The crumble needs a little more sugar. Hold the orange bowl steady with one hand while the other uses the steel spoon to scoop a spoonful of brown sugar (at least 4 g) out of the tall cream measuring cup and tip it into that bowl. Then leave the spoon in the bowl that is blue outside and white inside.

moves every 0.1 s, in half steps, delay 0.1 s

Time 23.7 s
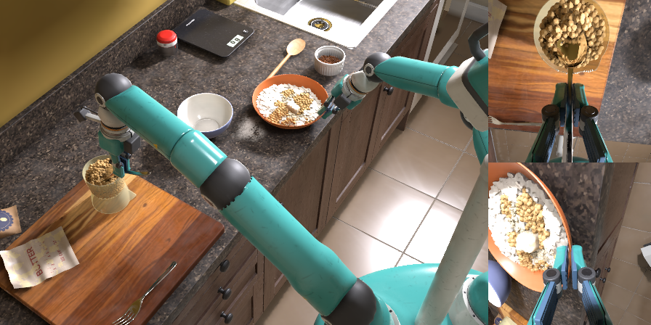C549 R552777541455586525575551459003e621709472 L430748467488599502551504586006e491704420

L491514504508500513500
L500508498509500515500
L506502497510500519500
L509498494512500520500
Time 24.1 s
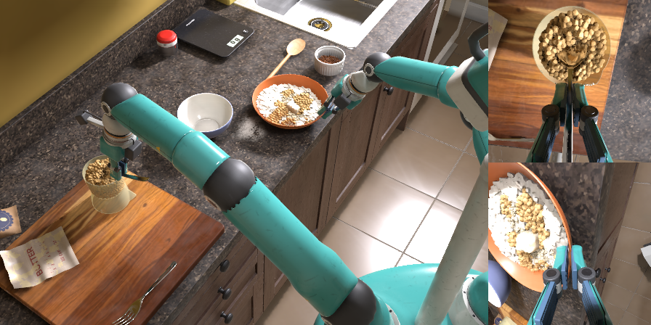C549 R552777541455586525575551459003e621709472 L428751468479598507551505586006e493699415

L511498494512500520500
L511498492512500518500
L511496492512500520500
L513496492512500520500
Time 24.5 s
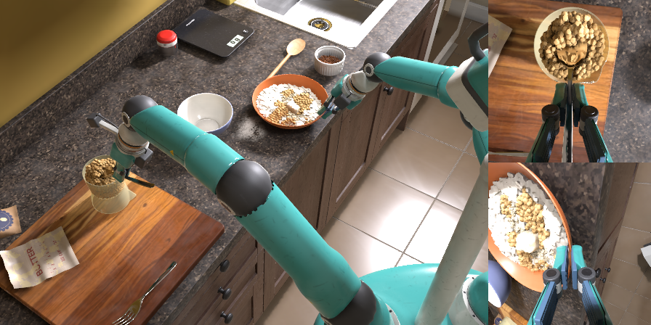C549 R552777541455586525575551459003e621709472 L430752466463592516550505587006e502688404

L513496492512500520500
L511494494512500520500
L511492494510500519500
L509490494510500519500
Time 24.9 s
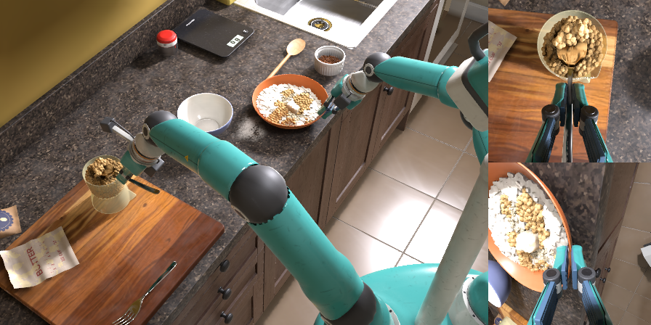C549 R552777541455586525575551459003e621709472 L432751465451584523549505587006e506684399

L505486495510500519500
L503484495509500517500
L504484497509500515500
L504488499508500511500
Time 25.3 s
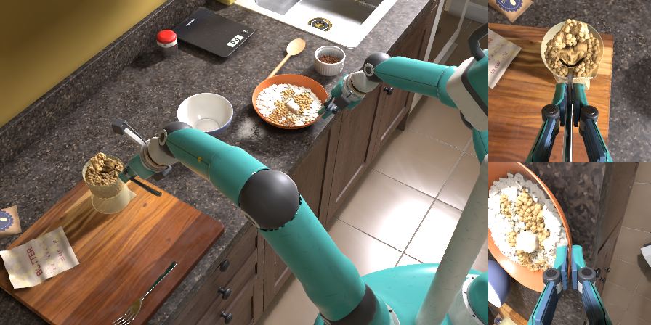C549 R552777541455586525575551459003e621709472 L433749464441575528548506587006e510682394

L502492500505500507500
hold
hold
hold
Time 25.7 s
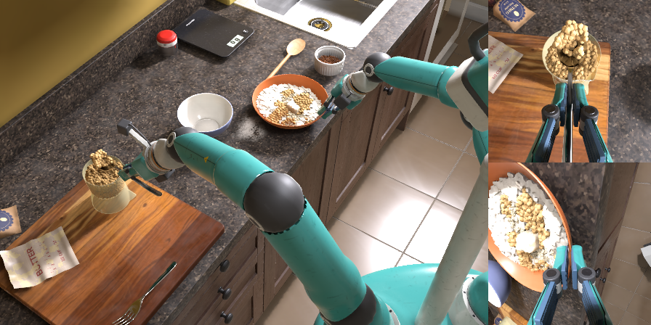C549 R552777541455586525575551459003e621709472 L434748465436571531548505588006e511681392

hold
hold
hold
hold
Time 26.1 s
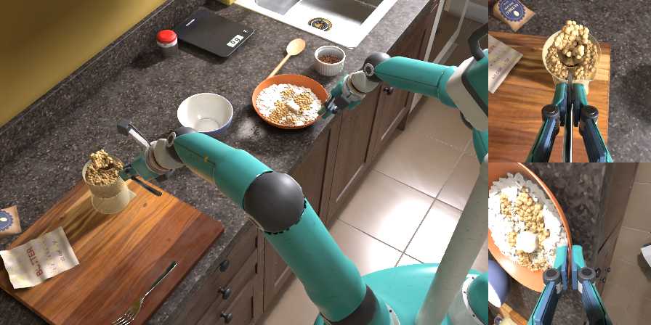C549 R552777541455586525575551459003e621709472 L434748465436571531548505588006e511681393

hold
L509496502500504500500
L516496507500508500500
L529496513500514500500
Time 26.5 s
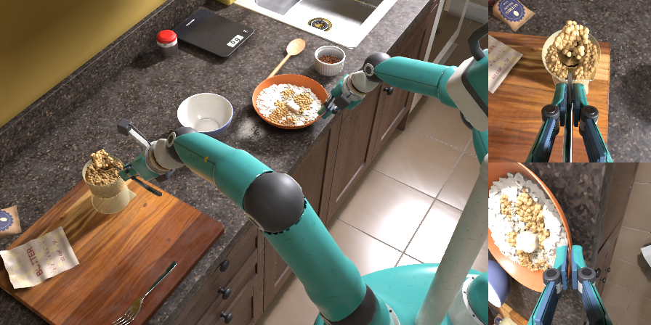C549 R552777541455586525575551459003e621709472 L434748465437571532549505587006e511681392

L541496521498520500500
L554496528498526500500
L564496537498532500500
L569498540498534498500
